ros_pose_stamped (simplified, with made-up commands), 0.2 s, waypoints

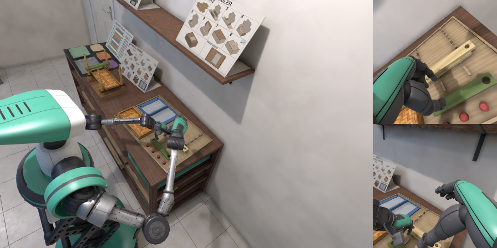R 530 -55 393, 11 63 -77, 84 36 41, 96, tips 15 -12 123, 21 106 124, 4 106 125, -13 107 122, -28 104 102. L 557 83 138, 0 -2 -100, -100 -9 1, 24, tips 15 -20 124, 15 -74 126, 6 -43 74, -10 -40 66, -21 -39 60. Base. Camera 79 -644 1191, 47 51 -72, 81 -58 12
right_pose: {position: {x: 0.5304, y: -0.0549, z: 0.3927}, orientation: {x: -0.467, y: -0.815, z: -0.321, w: 0.119}}
right_gripper: {position: 0.0960}
right_thumb: {thumb_x: 0.0150, thumb_y: -0.0121, thumb_z: 0.1230}
right_index: {index_x: 0.0211, index_y: 0.1057, index_z: 0.1242}
right_middle: {middle_x: 0.0040, middle_y: 0.1064, middle_z: 0.1253}
right_ring: {ring_x: -0.0125, ring_y: 0.1067, ring_z: 0.1216}
right_little: {little_x: -0.0281, little_y: 0.1044, little_z: 0.1022}
left_pose: {position: {x: 0.5575, y: 0.0832, z: 0.1383}, orientation: {x: 0.737, y: -0.676, z: 0.005, w: 0.009}}
left_gripper: {position: 0.0241}
left_thumb: {thumb_x: 0.0153, thumb_y: -0.0195, thumb_z: 0.1243}
left_index: {index_x: 0.0152, index_y: -0.0740, index_z: 0.1257}
left_middle: {middle_x: 0.0064, middle_y: -0.0433, middle_z: 0.0737}
left_ring: {ring_x: -0.0100, ring_y: -0.0405, ring_z: 0.0657}
left_little: {little_x: -0.0215, little_y: -0.0392, little_z: 0.0595}
base: {forward: 0.0000, left: 0.0000, turn_left: 0.000}

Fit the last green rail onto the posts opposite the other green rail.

right_pose: {position: {x: 0.5305, y: -0.0550, z: 0.3926}, orientation: {x: -0.467, y: -0.815, z: -0.321, w: 0.120}}
right_thumb: {thumb_x: 0.0149, thumb_y: -0.0120, thumb_z: 0.1231}
right_index: {index_x: 0.0211, index_y: 0.1056, index_z: 0.1243}
right_middle: {middle_x: 0.0039, middle_y: 0.1063, middle_z: 0.1253}
right_ring: {ring_x: -0.0126, ring_y: 0.1067, ring_z: 0.1216}
left_pose: {position: {x: 0.5619, y: 0.0758, z: 0.1031}, orientation: {x: 0.761, y: -0.648, z: 0.008, w: 0.004}}
left_gripper: {position: 0.0238}
left_thumb: {thumb_x: 0.0155, thumb_y: -0.0197, thumb_z: 0.1243}
left_index: {index_x: 0.0152, index_y: -0.0741, index_z: 0.1256}
left_middle: {middle_x: 0.0064, middle_y: -0.0434, middle_z: 0.0739}
left_ring: {ring_x: -0.0100, ring_y: -0.0404, ring_z: 0.0658}
left_little: {little_x: -0.0214, little_y: -0.0393, little_z: 0.0589}
